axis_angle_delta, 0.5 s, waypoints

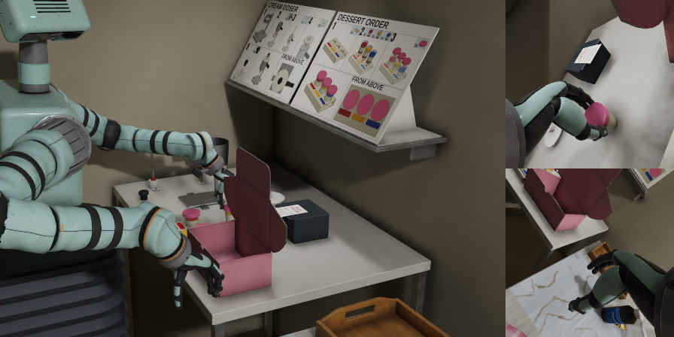R 223 -410 135, 0 0 -100, 97 23 0, 64, tips 12 1 105, 18 77 105, 3 77 105. L 544 135 62, 0 0 -100, -91 42 0, 43, tips 12 -9 104, 18 -64 106, 3 -65 105. Base. Camera -151 -1417 765, 41 85 -33, 90 -44 1

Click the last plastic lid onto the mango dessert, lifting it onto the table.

right position: 0.0 0.0 0.0; gripper: 6.4; thumb: 0.0 0.1 0.0; index: 0.0 0.0 0.0; middle: 0.0 0.0 0.0
left position: 0.0 0.0 -0.1; gripper: 4.9; thumb: 0.0 0.3 0.0; index: 0.0 -0.2 0.0; middle: 0.0 -0.4 0.0
base: 0.0 0.0 0.0
